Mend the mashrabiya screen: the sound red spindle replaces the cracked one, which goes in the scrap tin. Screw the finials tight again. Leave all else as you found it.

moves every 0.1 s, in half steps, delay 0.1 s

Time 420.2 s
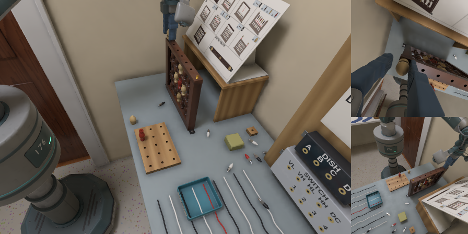C548 R499603456500600500541500409040e424521399

R485496491500578500500
R482496494500598500500
R482496499500608500500
R482496503500610500500
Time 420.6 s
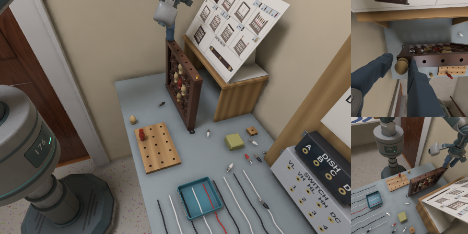C548 R496603454500600500482500402040e422518398

R483498507500610500500
R484498509500610500500
R487498510500610500500
R491496510500606500500
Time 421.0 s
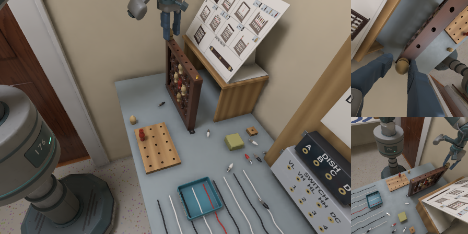C548 R493603456500600500416500445040e420518399

R498496510500590500500
R503496507502568499460
R503498503502538499500
hold
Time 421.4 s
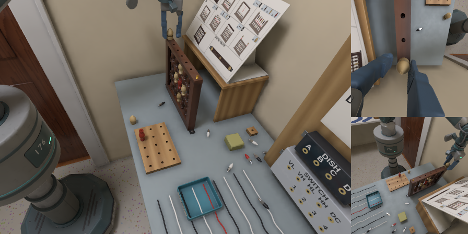C548 R493603459500600500400500502040e421519400

hold
hold
hold
R499498498500494500500
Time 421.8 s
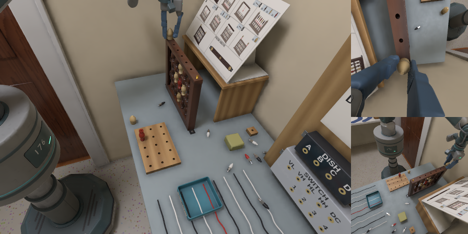C548 R493603459500600500400500504026e421519400

R500498496500474500500
R499498492500448500500
R502498488500420500500
R504498488501400502500
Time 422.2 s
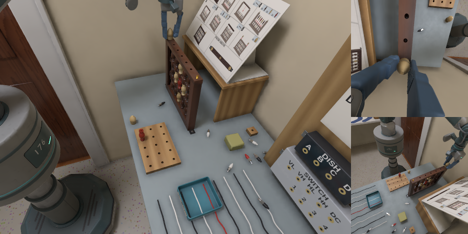C548 R494603458500600500404500471026e421519399

R505498487501390502500
R508498488500388500500
R511498489500388500500
R511498491500388500500
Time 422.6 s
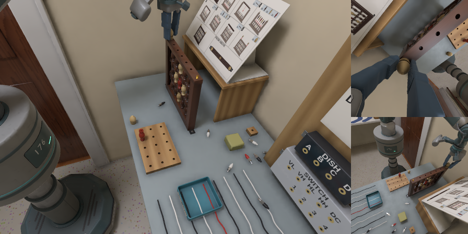C548 R495603456499600501454500411026e422519398

R513498495499388498500
R512496497499392498500
R510498498499408498500
R508498499501430497500
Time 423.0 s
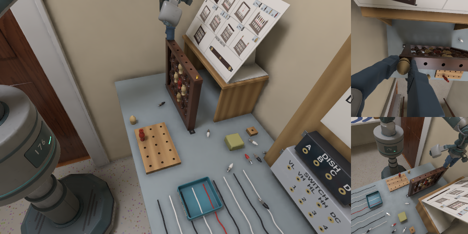C548 R498603455499600500527500404026e423521399

R504498498501462497500
hold
hold
R500498496500498500514
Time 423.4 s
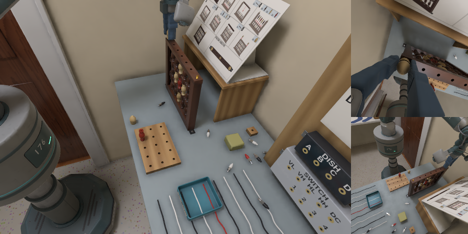C548 R498603456500600500543500410026e424522399

hold
hold
hold
hold
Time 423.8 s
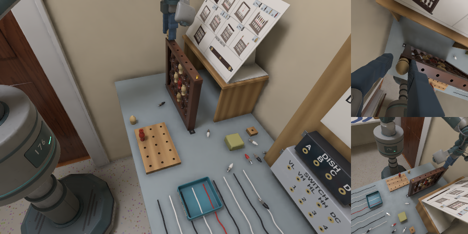C548 R499603455500600500544500410040e424522399

hold
R495494498499504498500
R495496493499526498500
R492496490500552500500
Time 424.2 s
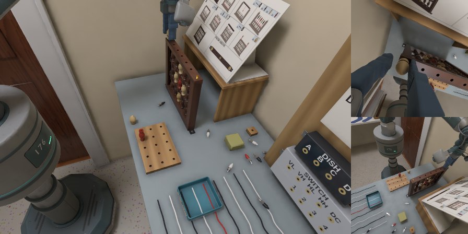C548 R498603455500600500537499407040e423521399

R487498490500578500500
R484496494500598500500
R480496500500608500500
R482496503499610498500
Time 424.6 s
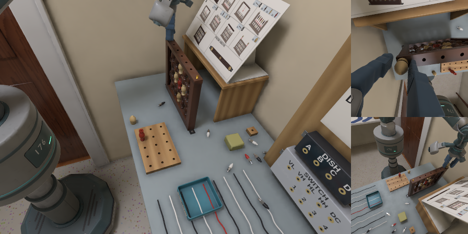C548 R496603454500600500472500404040e422518398

R483498507499610498500
R484496509500610500500
R487496510502610499500
R491496510502606499500
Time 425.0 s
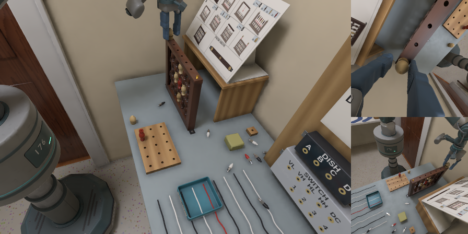C548 R493603457501600500411500454040e420517399

R498496510500590500500
R503498507500568500460
R503498503500536500500
R500498500502512499500
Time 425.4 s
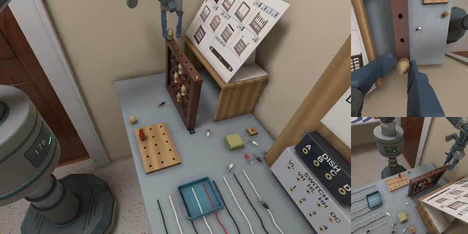C548 R493603459500600499400500502040e420519400

hold
hold
hold
hold
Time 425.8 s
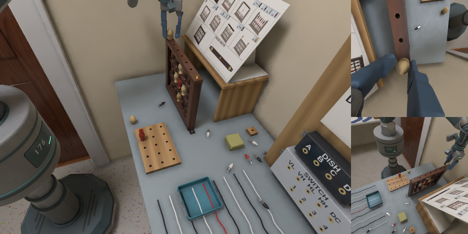C548 R493603459500600500400500504027e421519400

hold
R498496496500496500500
R500496494500474500500
R501496491500448500500
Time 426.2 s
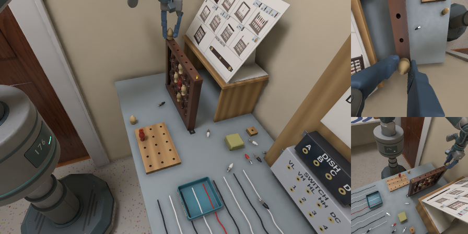C548 R493603459500600500400500497026e421519400

R502496488501420502500
R503496486501400502500
R507496486501392502500
R508496488500390500500
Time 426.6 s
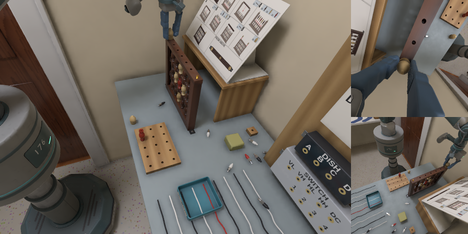C548 R494603457500600501423501436026e421518399

R511496489498388501500
R511496491498388501500
R513496495498390501500
R514496496500392500500
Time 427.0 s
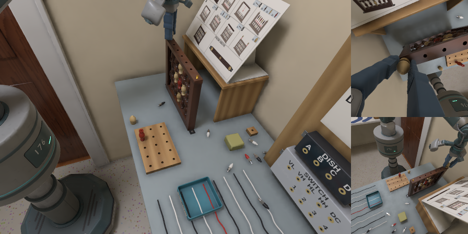C548 R497603455500600500493500400026e422520398

R512496497499408498500
R508496499499432498500
R506496498499462498500
hold
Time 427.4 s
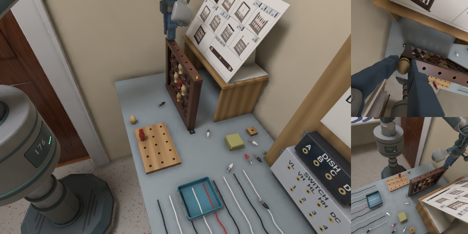C548 R498603456499600500542500409026e424522399

hold
hold
R501496497499500498514
hold
hold
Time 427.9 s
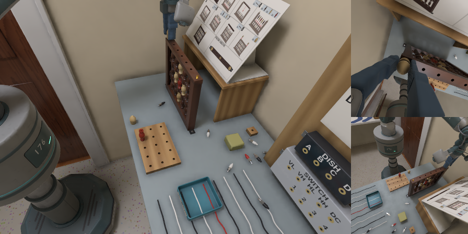C548 R499602456500600500543500410038e424522399

R497500497
R495498493500512500500
R494496490500536500500
R491496489500564500500
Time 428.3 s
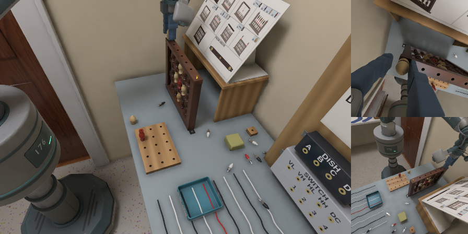C548 R498603455500600500532500405040e423521398

R484496494499590498500
R481496497499606498500
R481496501500610500500
R483498505500610500500
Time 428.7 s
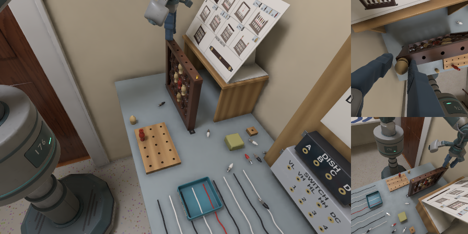C548 R496603455500600500462500407040e421518398

R483496507500610500500
R485496511500610500500
R489496511500610500500
R494498511500598500500
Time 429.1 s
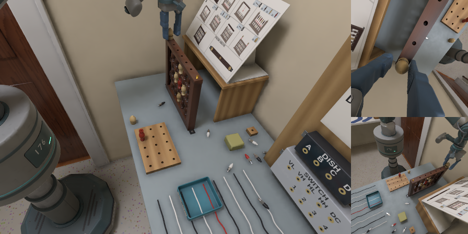C548 R493603457500600499407500463040e420518399

R501498508502580499500
R502496506502552499460
R500496500500524500500
hold
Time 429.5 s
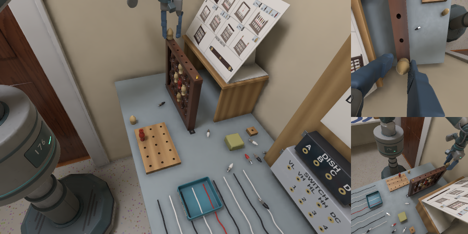C548 R493603459500600499400500504027e421519400

hold
hold
R499498498502498499500
R498498496502486499500
R500498494500462500500
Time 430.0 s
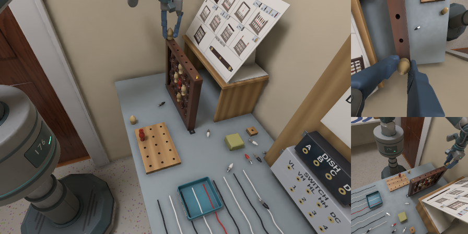C548 R493603459500600500400500503026e421519400

R500498489500434500500
R503498486500410500500
R505498485500394500500
R507498486500390500500
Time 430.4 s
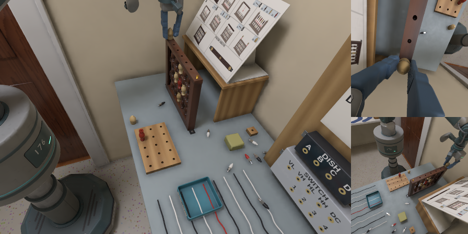C548 R494603457500600500412500452026e421518399

R508498488500390500500
R511498489500390500500
R512496493499390498500
R513496495499392498500
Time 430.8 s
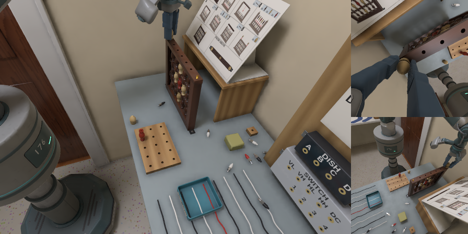C548 R496602455499600501474501403026e422519398

R512496497499402498500
R510498498499420498500
R506498498499448498500
R503498497499478498500
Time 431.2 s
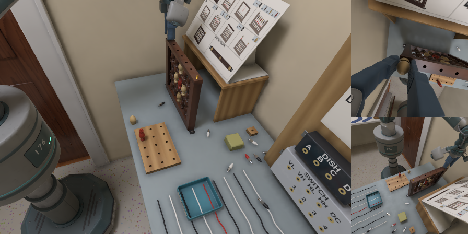C548 R498602456499600500534500406026e424522399

hold
hold
R500498496500500500514
hold
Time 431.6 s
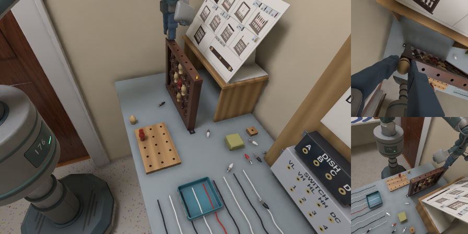C548 R498602456500600500544500410027e424522399

hold
hold
R495494498501506497500
R493494494501526497500
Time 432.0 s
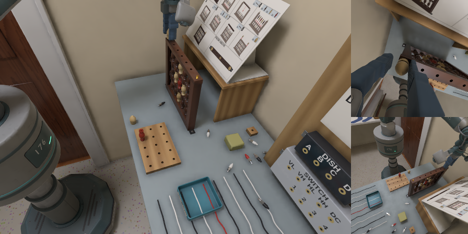C548 R499603455500600500542500409040e424522399

R491496489500550500500
R487498490500578500500
R484498494500600500500
R480496500500608500500
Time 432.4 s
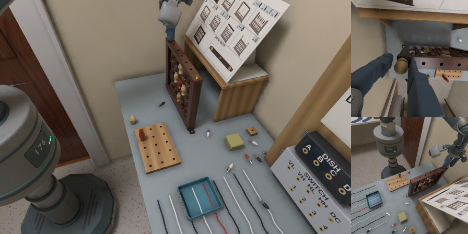C548 R497603454500600500491500400040e422518398

R482496503500610500500
R483496507500610500500
R484496509500610500500
R487498510500610500500
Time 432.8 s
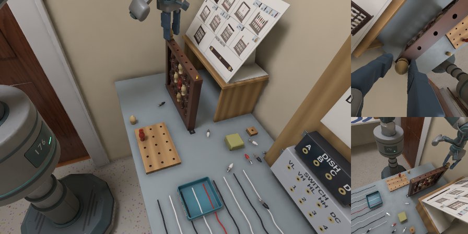C548 R494603456500600500429500430040e421517398

R492496512500606500500
R498498510500590500500
R503498507500568500460
R503498503502536499500
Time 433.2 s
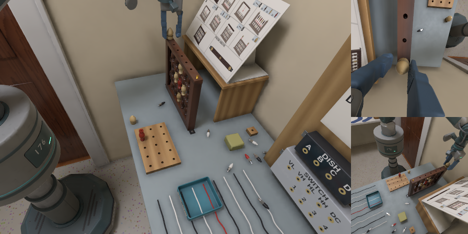C548 R493603458500600499400500498040e421519400

R502496499502512499500
R501496497
hold
hold
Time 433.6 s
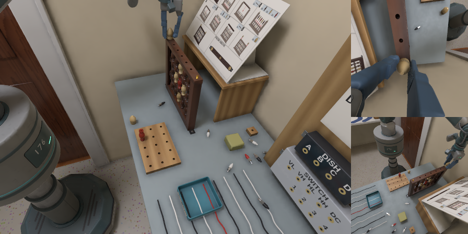C548 R493603459500600500400500504026e421519400

R498496496500494500500
R500496494500474500500
R501496491500448500500
R502496488501420502500
R503496486501400502500
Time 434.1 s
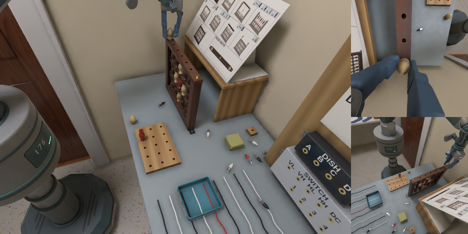C548 R494603458500600500402500479026e421518399

R507496486501390502500
R507496486500388500500
R511496489500390500500
R511496491498390501500
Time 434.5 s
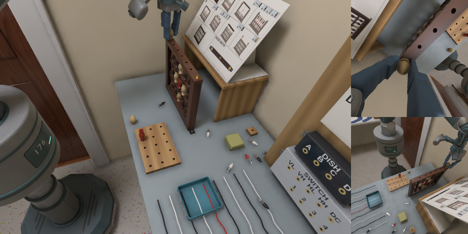C548 R495603456500600501446501416026e421518398

R512496493500390500500
R511496495500392500500
R510496498500410500500
R507496497499432498500
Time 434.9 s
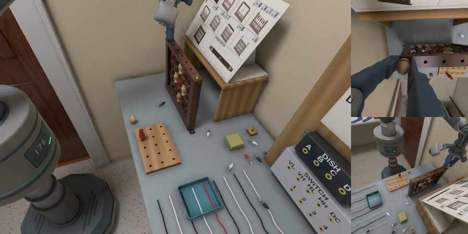C548 R498603455499600500521500402026e423521398

R503496497499462498500
hold
R500496496
hold
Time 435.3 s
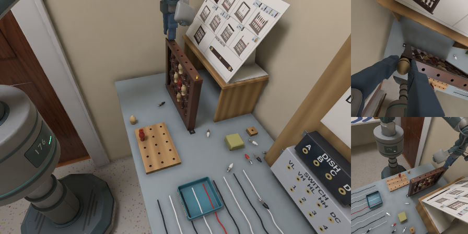C548 R498602456500600500544500410026e424522399

hold
R500496496499500498514
hold
hold
R498498496500502500500
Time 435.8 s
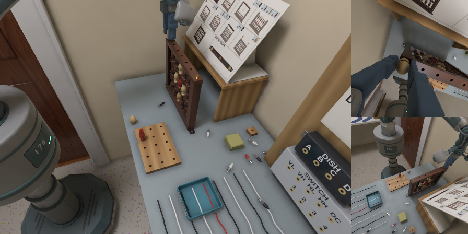C548 R499602455500600500544500410040e424522399

R497498497500506500500
R493496494500526500500
R491496489499550498500
R487498490499578498500
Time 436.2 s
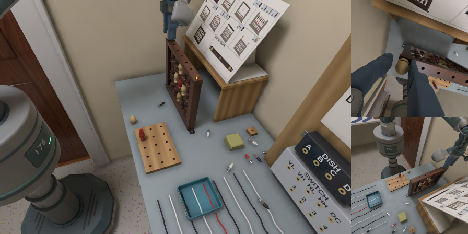C548 R498602455500600500532500405040e424521398

R482496494500600500500
R480496500500608500500
R482496503500610500500
R483496507500610500500
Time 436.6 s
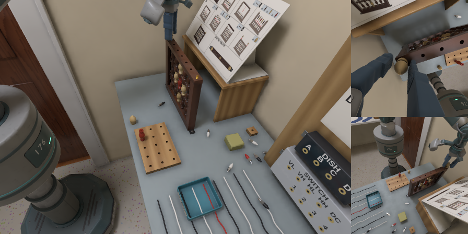C548 R495602455500600500453500412040e421518398

R486496508500610500500
R487498510500610500500
R490498513500606500500
R498496510500590500500
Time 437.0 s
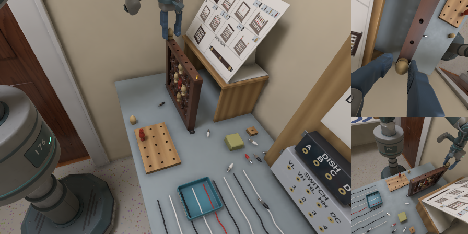C548 R493602457500600500404500472040e420518399

R503496507500568500460
R503498501502536499500
R500498500502512499500
hold
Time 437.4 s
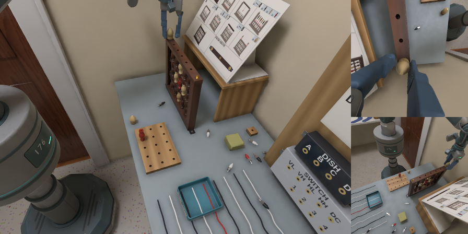C548 R493602459500600500400500504027e421519400

hold
hold
R498496496499494498500
R500496494499474498500
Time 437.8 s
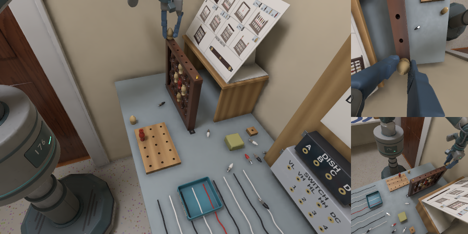C548 R493602459500600500400500503026e421519400

R501496491500450500500
R502496488500422500500
R503496486500400500500
R505496487501390502500
